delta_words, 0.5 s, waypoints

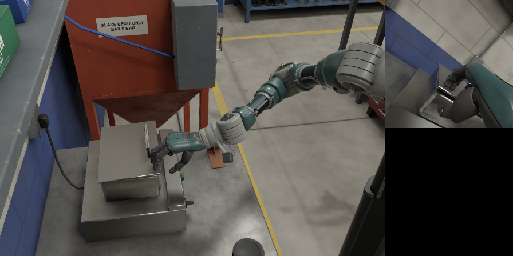R -87 757 773, -54 84 -6, -84 -54 -11, 37, tips 15 20 125, 24 73 125, 7 73 125, -10 40 66, -22 39 60. Camera 959, -1 62 78, 100 1 0

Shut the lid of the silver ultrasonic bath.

R right 2 down 12 tipaway 0 open 1t500499500i500500500m499500501r500500499l500500500
